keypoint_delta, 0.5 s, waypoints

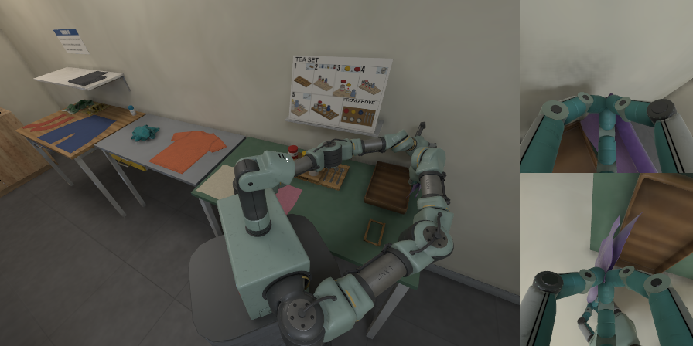R 557 707 671, 39 81 43, -68 -6 73, 0, tips 0 -10 143, 5 4 142, -5 3 141. L 670 709 857, 79 52 34, 61 -60 -51, 0, tips 0 8 143, 6 -4 142, -4 -1 140. Base. Camera 892, -8 66 75, 99 13 0

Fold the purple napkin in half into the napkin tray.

R510506489519502476486501512t500523485i474484476m526485477 L501511490519473492488508516t500477484i473517474m524513479 B500500500
